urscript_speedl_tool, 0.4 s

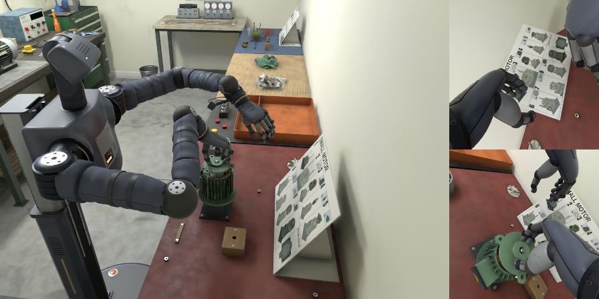R -34 672 984, 0 100 -1, 93 1 37, 36, tips 15 21 124, 24 71 125, 6 72 125, -10 42 56, -22 42 51. L 120 629 1063, 35 93 -6, -52 25 82, 46, tips 15 -16 124, 21 -77 126, 4 -78 125, -13 -78 122, -28 -80 109. Base. Camera 873, -1 54 84, 100 1 0

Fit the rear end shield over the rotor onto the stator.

speedl(in_tool([0.001, -0.001, 0.012, -0.02, -0.03, 0.00]), a=5) # right
rq_move(198) # right
set_thumb([0.000, 0.000, 0.000]) # right
set_index([0.000, 0.000, 0.000]) # right
set_middle([0.000, 0.000, 0.000]) # right
set_ring([0.000, 0.000, 0.000]) # right
set_little([0.000, 0.000, 0.000]) # right
speedl(in_tool([0.000, 0.000, 0.000, 0.00, 0.00, 0.00]), a=5) # left
rq_move(132) # left
set_thumb([0.000, 0.000, 0.000]) # left
set_index([0.000, 0.000, 0.000]) # left
set_middle([0.000, 0.000, 0.000]) # left
set_ring([0.000, 0.000, 0.000]) # left
set_little([0.000, 0.000, 0.000]) # left
set_base([0.000, 0.000, 0.000])
